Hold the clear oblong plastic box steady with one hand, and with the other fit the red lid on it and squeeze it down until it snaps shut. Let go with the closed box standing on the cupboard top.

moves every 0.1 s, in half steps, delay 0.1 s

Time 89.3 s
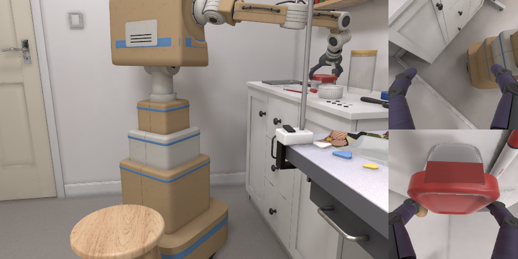C514 R649522605509571569401500513093t500445646i500554647e589461543 L503502700543583464435501424118t500568646i500433647e420450724

Rt500498500i500502500
Rt500496500i500504500
Rt500491500i500508500
Ri500509500
Rt500495500i500505500
Rt500499500
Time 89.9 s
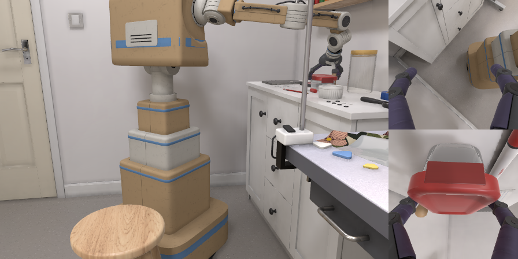C514 R649522605509571569401500513108t500437646i500562647e589461543 L503502700543583464435501424118t500568646i500433647e420450724

Rt500501500
hold
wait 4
R494492498
R494482498
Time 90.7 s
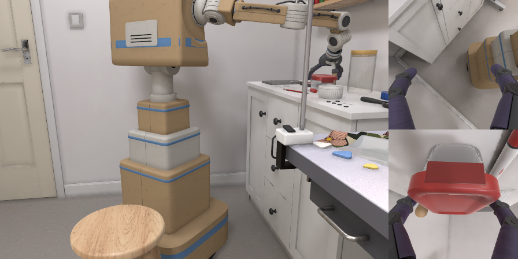C514 R649522605509571569401500513110t500436646i500563647e589461543 L503502700543583464435501424118t500568646i500433647e420450724

R492468497
R489452494
R478448493
R460452489
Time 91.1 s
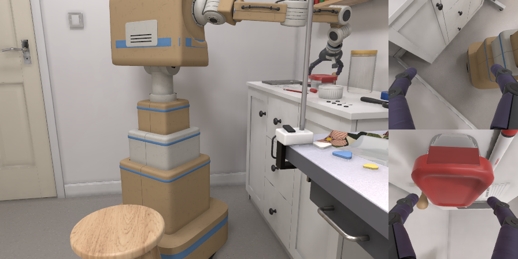C514 R648516605509571569401500513110t500436646i500563647e589458541 L503502700543583464435501424118t500568646i500433647e420450724

R441458484
R418458481
R402458482e445426415
R394458480e440436427
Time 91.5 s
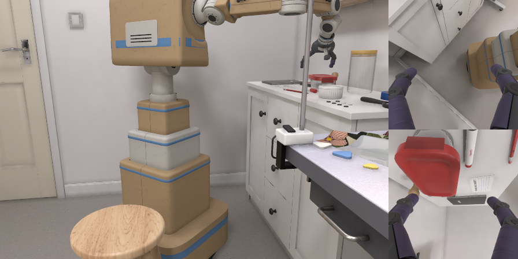C514 R636507601510572569401500513110t500436646i500563647e582450526 L503502699543583464434501424118t500568646i500433647e420450724

R401460480e442450441
R417468483
R437476486
R459482491
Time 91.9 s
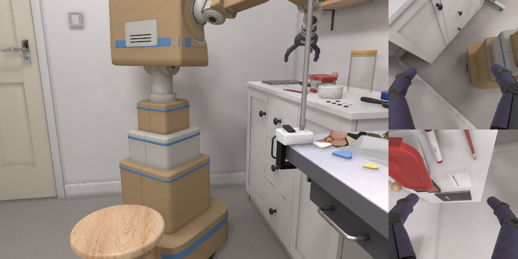C514 R619501599510572569401500514110t500436646i500563647e570438513 L503502700543583464434501424118t500568646i500433647e420450724

R477488494
hold
R496496499
hold
hold
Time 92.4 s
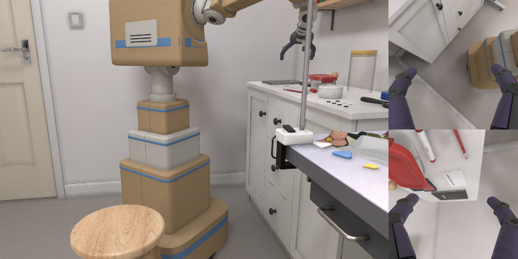C514 R613498597509571569401500513110t500436646i500563647e566435510 L503502700543583464435501424118t500568646i500433647e420450724

hold
hold
R500496500
hold
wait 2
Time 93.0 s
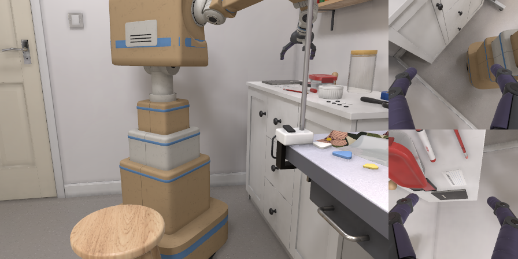C514 R614498597509571570401500513110t500436646i500563647e566435510 L503502700543583464435501424118t500568646i500433647e420450724

hold
hold
hold
hold
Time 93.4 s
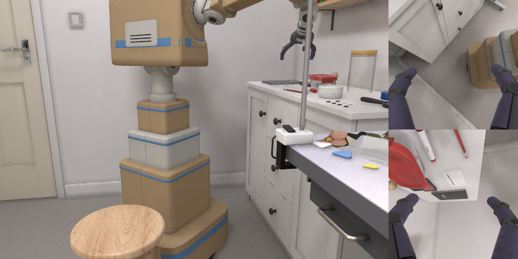C514 R614498597509571570401500513110t500436646i500563647e566435510 L503502700543583464435501424118t500568646i500433647e420450724

hold
hold
hold
hold
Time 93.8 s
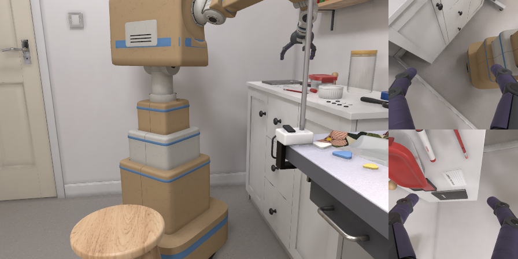C514 R614498597509571570401500513110t500436646i500563647e566435510 L503502700543583464435501424118t500568646i500433647e420450724

done
